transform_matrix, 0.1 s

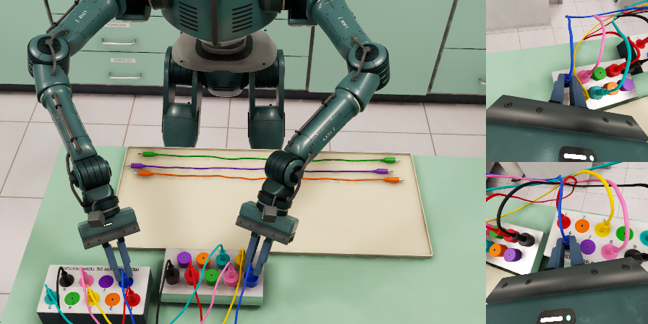R 721 -145 77, 60 30 -74, 44 -90 -1, 12. L 702 114 87, 60 -26 -75, -40 -92 0, 12. Base. Camera 1361 128 1114, -68 -3 -74, -5 100 0
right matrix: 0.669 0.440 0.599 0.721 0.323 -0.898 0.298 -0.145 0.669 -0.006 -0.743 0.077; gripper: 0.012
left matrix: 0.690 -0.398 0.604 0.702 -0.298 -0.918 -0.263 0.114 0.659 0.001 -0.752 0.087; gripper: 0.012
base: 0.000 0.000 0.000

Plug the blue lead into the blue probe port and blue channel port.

right matrix: 0.669 0.440 0.600 0.721 0.323 -0.898 0.298 -0.145 0.670 -0.006 -0.743 0.079; gripper: 0.000
left matrix: 0.683 -0.398 0.613 0.703 -0.298 -0.918 -0.263 0.115 0.667 -0.003 -0.745 0.089; gripper: 0.000
